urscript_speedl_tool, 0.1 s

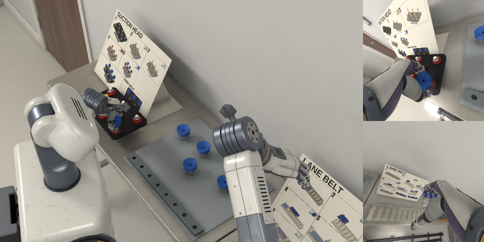R 180 926 737, 0 100 0, 96 0 28, 96, tips 15 -12 123, 21 106 124, 4 106 125, -13 107 122, -28 104 102. L -284 1343 1363, -1 100 -1, -22 -1 -98, 43, tips 17 -18 124, 24 -76 125, 5 -76 125, -10 -41 58, -22 -40 53. Base. Camera 1445, -2 70 71, 100 3 0

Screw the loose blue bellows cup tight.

speedl(in_tool([0.000, 0.000, 0.000, 0.00, 0.00, 0.00]), a=5) # right
rq_move(0) # right
set_thumb([0.000, 0.000, 0.000]) # right
set_index([0.000, 0.000, 0.000]) # right
set_middle([0.000, 0.000, 0.000]) # right
set_ring([0.000, 0.000, 0.000]) # right
set_little([0.000, 0.000, 0.000]) # right
speedl(in_tool([0.000, 0.000, 0.000, 0.00, 0.00, 0.00]), a=5) # left
rq_move(101) # left
set_thumb([-0.010, 0.034, 0.000]) # left
set_index([0.000, -0.030, 0.000]) # left
set_middle([0.005, -0.029, 0.000]) # left
set_ring([0.000, 0.010, 0.014]) # left
set_little([0.000, 0.000, 0.000]) # left
set_base([0.000, 0.000, 0.00])
